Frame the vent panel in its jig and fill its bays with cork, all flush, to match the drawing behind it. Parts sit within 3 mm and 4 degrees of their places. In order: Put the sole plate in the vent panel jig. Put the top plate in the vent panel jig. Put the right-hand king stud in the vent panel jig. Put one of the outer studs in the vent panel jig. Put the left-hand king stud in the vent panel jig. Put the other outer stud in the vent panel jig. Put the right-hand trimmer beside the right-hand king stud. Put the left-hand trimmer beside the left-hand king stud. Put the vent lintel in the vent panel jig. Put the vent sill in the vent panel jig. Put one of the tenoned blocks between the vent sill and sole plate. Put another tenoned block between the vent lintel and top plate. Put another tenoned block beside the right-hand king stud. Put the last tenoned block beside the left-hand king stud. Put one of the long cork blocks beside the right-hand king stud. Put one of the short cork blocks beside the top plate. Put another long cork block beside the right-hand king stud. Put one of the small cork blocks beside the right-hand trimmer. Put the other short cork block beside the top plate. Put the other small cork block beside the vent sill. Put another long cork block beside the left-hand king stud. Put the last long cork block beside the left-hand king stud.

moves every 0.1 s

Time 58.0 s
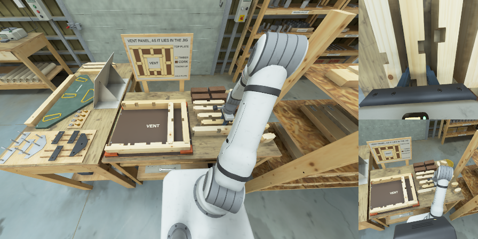C552 R573669377500600500494500600037e555534326 E498552

R500466500
R499452500
R493445500500502500500
R483448500500505500500
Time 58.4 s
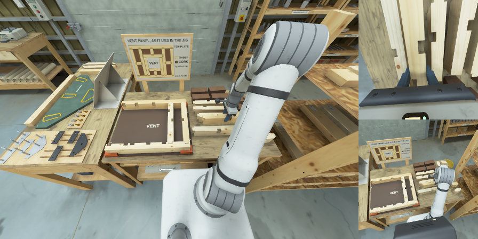C552 R572652377500600501495499600037e551526316 E498552

R467462501500510500500
R452477502500514500500
R443490501500516500500
R442496501500516500500
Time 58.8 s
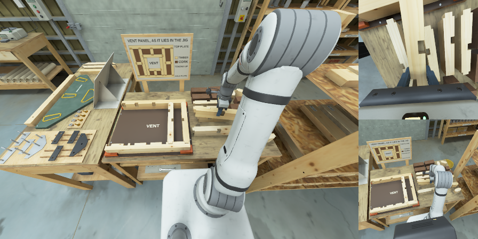C552 R555641377500600501513499599037e542521308 E498552

R442500500500516500500
R441500501500517500500
R441500501500517500500
R441499501500517501500
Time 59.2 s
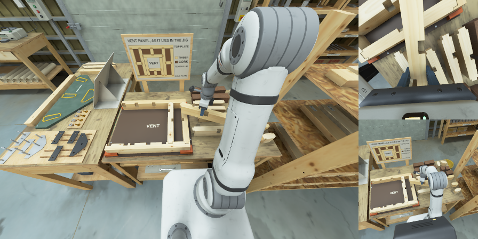C552 R531641377501600501536499593037e534521307 E498552

R441499501500516501500
R441499502500516500500
R441500502500517500500
R441500501500517500500
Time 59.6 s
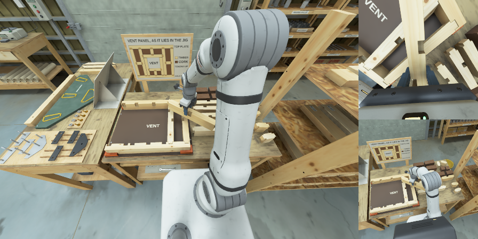C552 R508641377501600501557499582037e525522309 E498552

R441500501500517501500
R441499501500517501500
R441500501500517501500
R441500501500516500500
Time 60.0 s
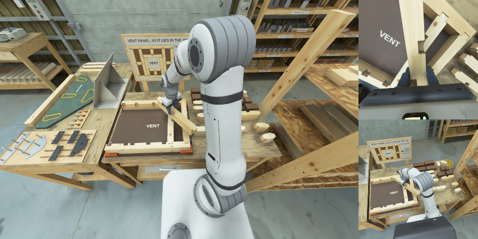C552 R484641377500600501575500566037e515524311 E498552

R441500502500516500500
R440500502500517500500
R441500501500517501500
R441500501500517501500
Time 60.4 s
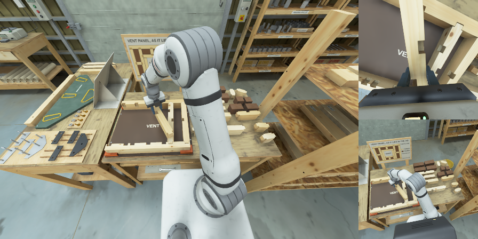C552 R460641377500600500589500546037e503530314 E498552

R441499502500516501500
R441500502500516500500
R441500501500517500500
R442501501500517500500
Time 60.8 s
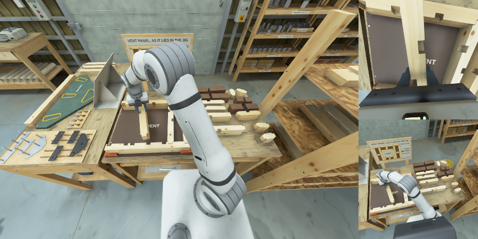C552 R436641377500600500597500524037e491537317 E498552

R449504501500514501500
R458507501500511501500
R473509501500508501500
R486509500
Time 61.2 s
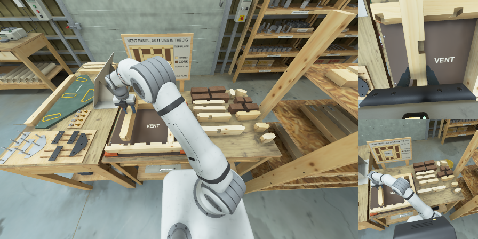C552 R419644377500600500600500507037e481546320 E498552

R496506500500501500500
hold
hold
hold
hold
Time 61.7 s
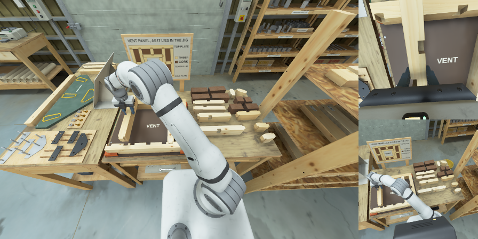C552 R417645378500600501600500506037e479548320 E498552

R500503499
R500507499
R501509499
R501507500
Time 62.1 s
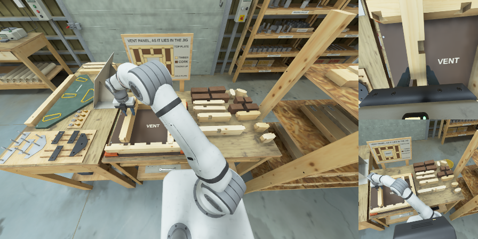C552 R418649377500600501600500506037e479548321 E498552

R501506499
R500505499
R500503500
R500500500
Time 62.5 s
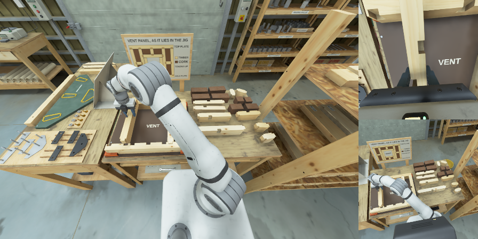C552 R418651377500600501600500506037e478549321 E498552

hold
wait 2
R500504500500501500500
R500510500
R500514499
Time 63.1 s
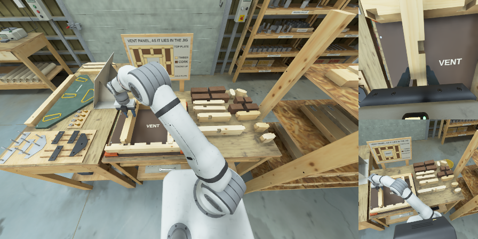C552 R417653378500600501600500505037e478550322 E498552

R500513499499500500500
R500512499
R500512500
R500514500
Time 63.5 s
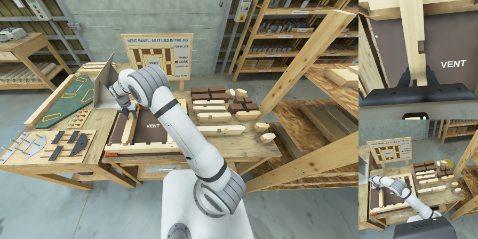C552 R417658377500600500600500505037e476553323 E498552

R500515500
R500511499
R500508499500500501511
hold
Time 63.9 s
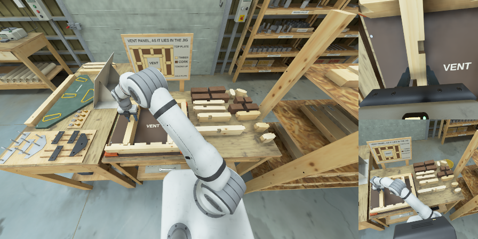C552 R417664377499600500600501505037e475555324 E498552

R500502500500500500500
hold
hold
hold
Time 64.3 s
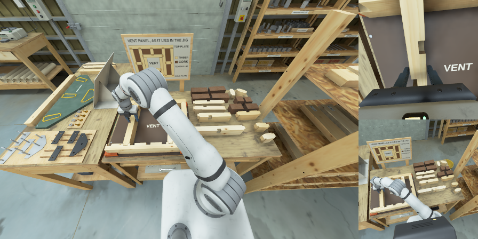C552 R417664377499600500600501505048e475555324 E498552

R500492500
R500483500
R500468500
R505458499500499500500
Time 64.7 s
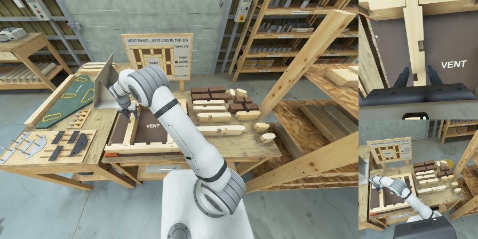C552 R417656377499600500600501505048e476552323 E498552

R522463497500494500500
R541477495500488500500
R554491494500484500500
R557497494500482500500
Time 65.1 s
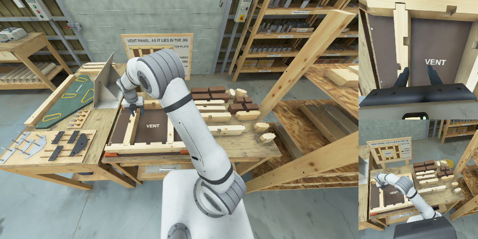C552 R434647376499600501598501522048e487541319 E498552

R557501493500482499500
R557501493500482499500
R557501493500482499500
R557501493500482500500
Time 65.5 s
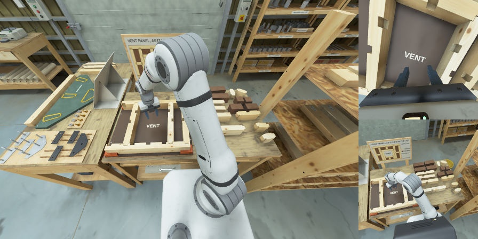C552 R457648373499600501589500546048e499532315 E498552

R557501493500483500500
R557501494500483499500
R557501494500482499500
R557501493500482499500
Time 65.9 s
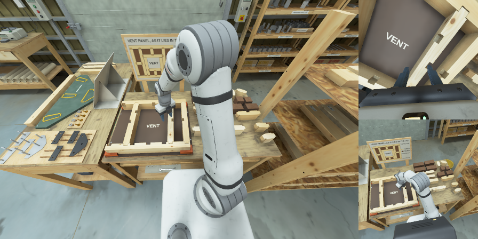C552 R480649371499600501574500567048e511526312 E498552

R557501493500483499500
R557501493500483499500
R557501493500482499500
R557501494500482499500
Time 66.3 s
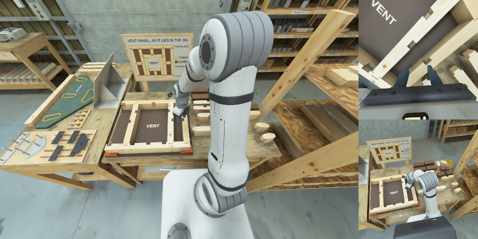C552 R501649369499600501559500581048e521522309 E498552

R557501494500482499500
R557501494500482500500
R557501493500482500500
R557501494500483499500
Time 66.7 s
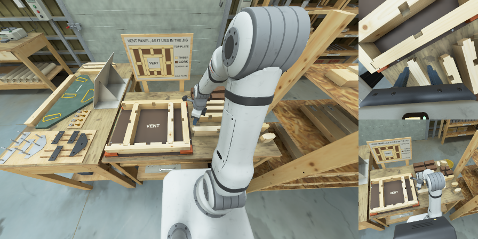C552 R527650366499600501533500594048e531520307 E498552

R557501494500483499500
R557501494500482499500
R557502493500482499500
R555504494500483499500
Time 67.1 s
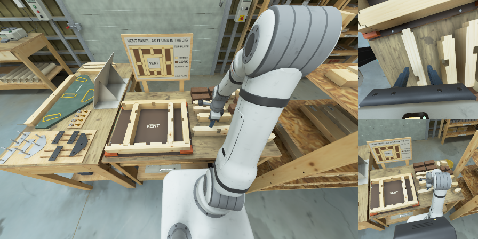C552 R550651363499600501509499600048e540520306 E498552

R548510496500486499500
R538516497500489499500
R522517498500493499500
R509514499
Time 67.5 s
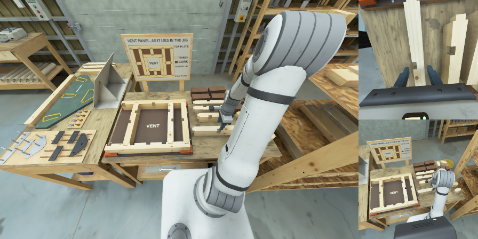C552 R563656362500600501496499600048e547522309 E498552

R502507500500499499500
hold
hold
R500500500
hold
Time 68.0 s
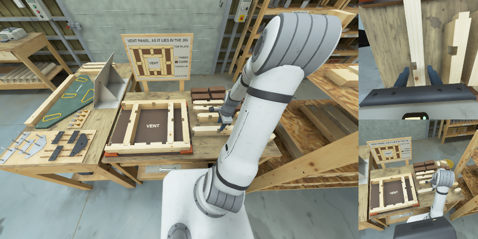C552 R563658362500600501495499600048e548523311 E498552

R496501500
R490503500
R485504499
R485504499
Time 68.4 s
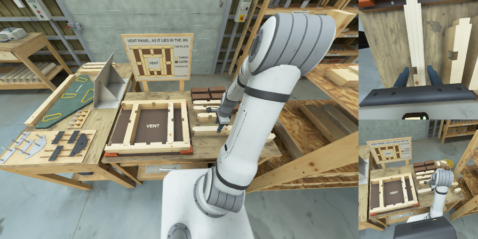C552 R559659362500600500495500600048e546523312 E498552

R489503500
R494501500
hold
hold
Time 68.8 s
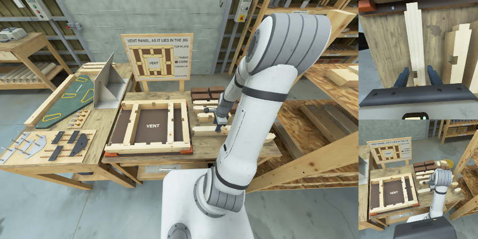C552 R557659362500600501495499600048e545523312 E498552

hold
R501507500
R501513500
R500517500
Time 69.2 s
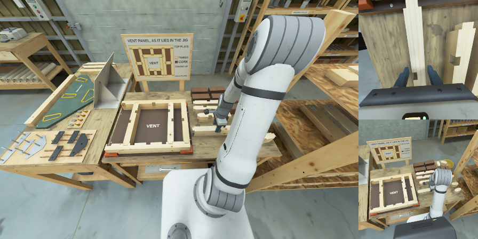C552 R557663362500600501495499600048e546524314 E498552

R500517500
R500516499
R500514500
R500508500
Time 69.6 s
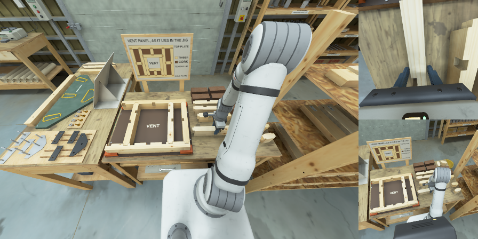C552 R557669362500600500495500600048e547528320 E498552

R500503500
hold
R500500500500500500478
hold
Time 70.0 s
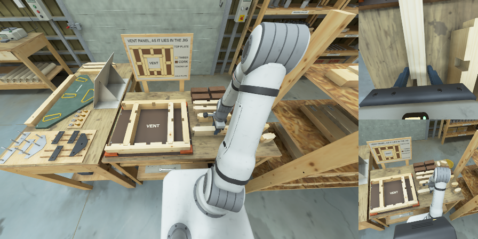C552 R557669362500600501495499600048e547528321 E498552

hold
hold
hold
hold
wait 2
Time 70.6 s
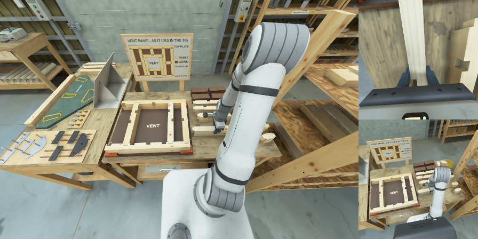C552 R557669362500600501495499600037e547528321 E498552

R500492500
R500483500
R500467500
R499454500
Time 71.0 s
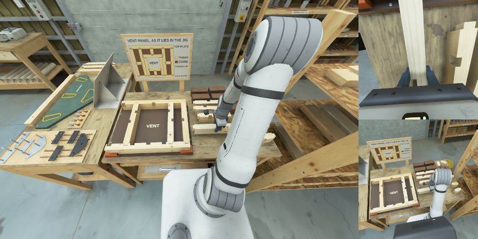C552 R557661362500600500495500600037e546525315 E498552

R495446500500498500500
R487448500500496500500
R471461501500491500500
R455476502500487500500
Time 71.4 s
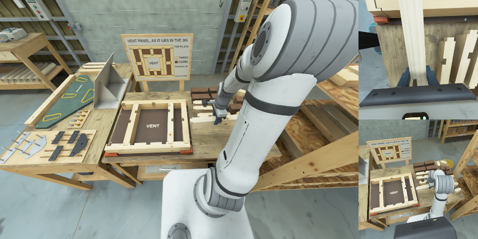C552 R551644362500600501489499599037e540518299 E498552

R445489502500485500500
R443496502500485500500
R443499501500484500500
R442500502500484501500
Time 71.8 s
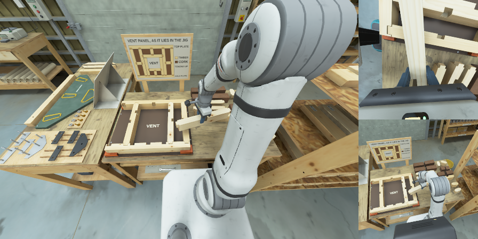C552 R526641363501600501466500594037e533517297 E498552

R442500502500484501500
R442500501500484500500
R442499501500484500500
R442499502500484500500
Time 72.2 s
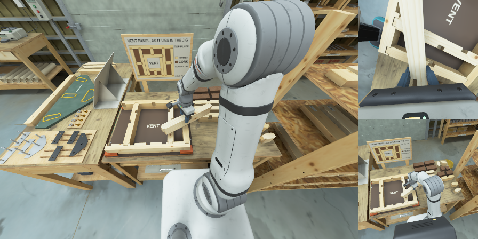C552 R503641363500600500446500584037e525518299 E498552

R442500502500484501500
R442500502500484501500
R442500502500484501500
R442500502501484500500
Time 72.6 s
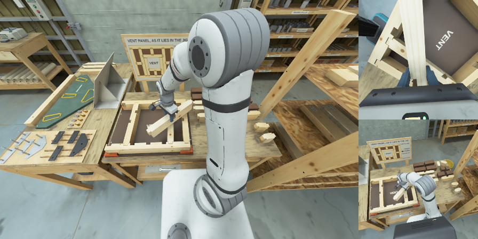C552 R482641363500600500430500572037e516521303 E498552

R442500502501484500500
R441500501500484500500
R441500502500484501500
R442500502500484501500
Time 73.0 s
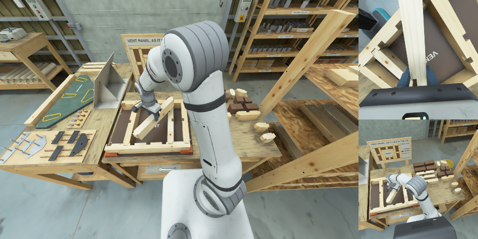C552 R456641363500600500414500552037e505525306 E498552

R442500502500484501500
R442500502500484500500
R442500502501485500500
R442500502501485501500
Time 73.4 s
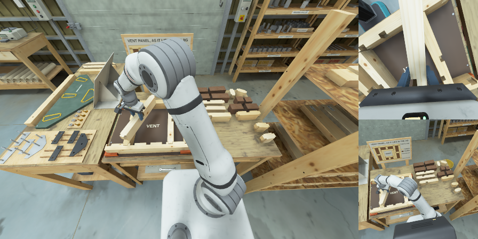C552 R433641364500600500405500532037e492532310 E498552

R442499501500484501500
R442499501500484501500
R442500502501484500500
R444501502501485500500
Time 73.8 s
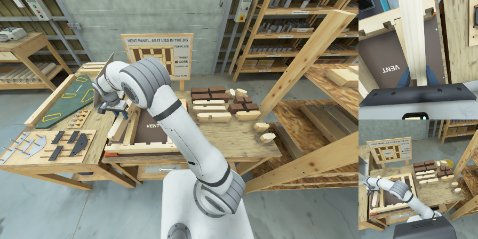C552 R409641364500600500400500509037e478543313 E498552

R451504501500487501500
R460507501500489501500
R475508501501493501500
R487508501501496501500
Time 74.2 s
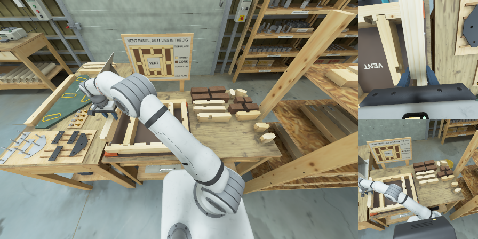C552 R395644364500600500400500496037e468555315 E498552

R496505500
R500501500500500500500
hold
hold
hold
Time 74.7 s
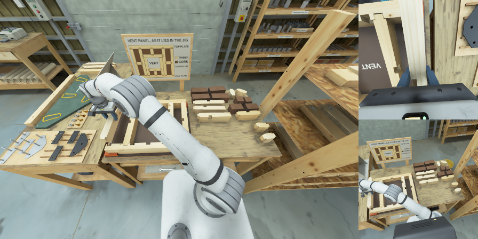C552 R394645364499600500400499495037e467556315 E498552

R500503500
R500507500
R500509500
R500507500501500500500
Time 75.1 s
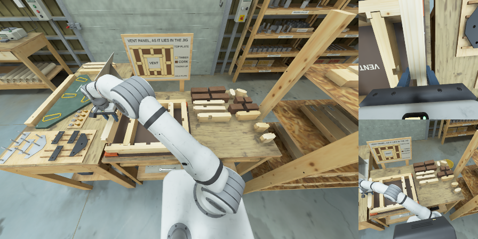C552 R394648364499600500400499495037e466557315 E498552

R500506500
R500506500
R501504500
R501501500
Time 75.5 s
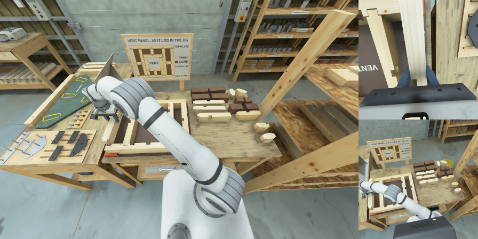C552 R394651364500600501400500495037e466558316 E498552

hold
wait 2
R500504500
R500510500
R500514499
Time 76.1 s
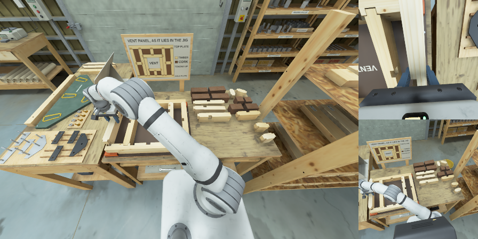C552 R394652365499600501400500495037e465559316 E498552

R500513499
R501512499
R501512500
R500513501
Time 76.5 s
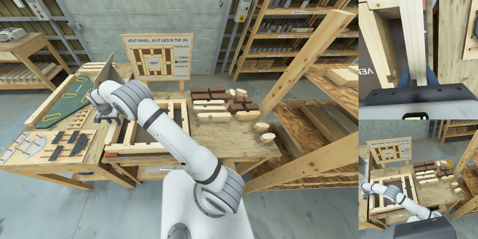C552 R394659364500600501400500495037e464561317 E498552

R500513500
R500511500
R500509500500500500511
hold
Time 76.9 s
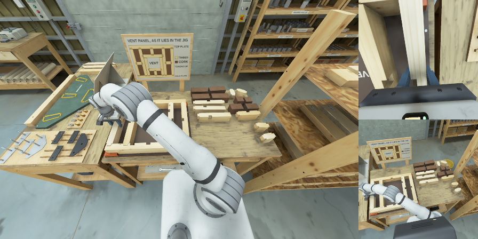C552 R394664364500600500400500495037e463564318 E498552

R500501500
hold
hold
hold
R500493500
